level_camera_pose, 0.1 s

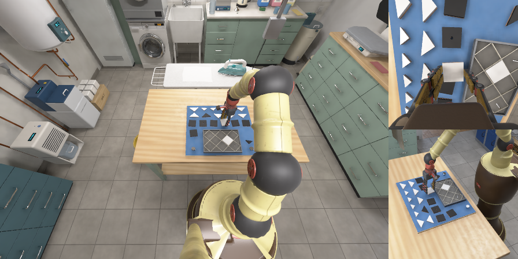R 234 850 583, 0 100 1, 17 1 -98, 57. Base. Camera 1806, 0 86 51, 100 0 0
R559713396500600501517501402057 B500500500

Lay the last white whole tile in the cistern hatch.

R552711384500600500537500407053
